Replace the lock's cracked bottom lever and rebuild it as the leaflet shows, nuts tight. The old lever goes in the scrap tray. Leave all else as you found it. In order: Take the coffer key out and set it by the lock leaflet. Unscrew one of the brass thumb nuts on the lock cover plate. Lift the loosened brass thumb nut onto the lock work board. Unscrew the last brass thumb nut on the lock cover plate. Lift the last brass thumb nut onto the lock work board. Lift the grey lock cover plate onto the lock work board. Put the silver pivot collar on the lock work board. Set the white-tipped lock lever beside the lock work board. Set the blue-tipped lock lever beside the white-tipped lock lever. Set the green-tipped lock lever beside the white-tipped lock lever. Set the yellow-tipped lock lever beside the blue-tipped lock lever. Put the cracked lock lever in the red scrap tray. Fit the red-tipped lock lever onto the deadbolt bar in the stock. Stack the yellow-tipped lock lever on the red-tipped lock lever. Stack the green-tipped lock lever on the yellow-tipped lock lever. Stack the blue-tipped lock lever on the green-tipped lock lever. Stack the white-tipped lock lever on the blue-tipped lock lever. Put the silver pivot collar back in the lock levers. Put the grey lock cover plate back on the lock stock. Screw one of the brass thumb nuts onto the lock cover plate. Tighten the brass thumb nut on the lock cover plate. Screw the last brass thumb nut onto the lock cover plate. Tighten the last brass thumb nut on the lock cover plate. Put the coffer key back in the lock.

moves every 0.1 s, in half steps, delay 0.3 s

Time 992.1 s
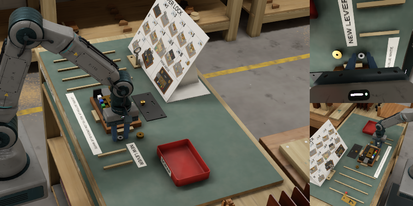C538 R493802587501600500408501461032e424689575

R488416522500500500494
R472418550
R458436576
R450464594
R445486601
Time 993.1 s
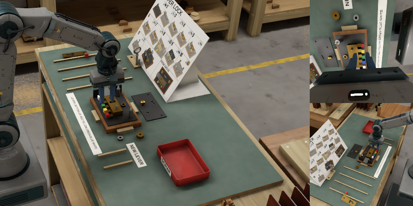C538 R477782618501600500408501461026e408686576

R489524521
R495518507
R499506501
R500500500
hold
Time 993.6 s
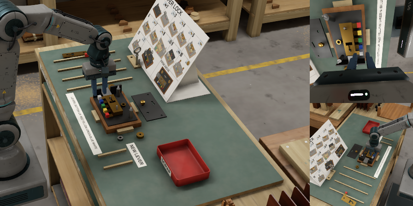C538 R471785628501600500408501461026e409686579

R500502500
R500510500
R500520500499500499500
R501520499
R500514500
hold
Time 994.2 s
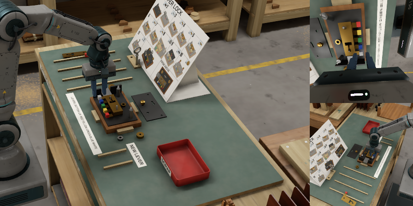C538 R471786628501600501408501461026e410686579

R500504500
hold
R500500500500500500474
hold
hold
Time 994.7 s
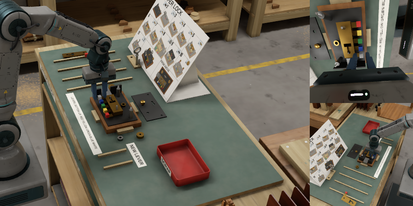C538 R471789628501600500408501461026e411687580

hold
R500492500
R500478500
R499464501
R497456506
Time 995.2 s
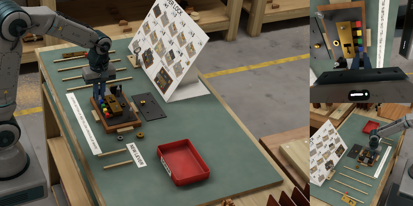C538 R471789628501600500408501461011e411687580

R489460521
R477476540
R463492560
R452498578
R444498591
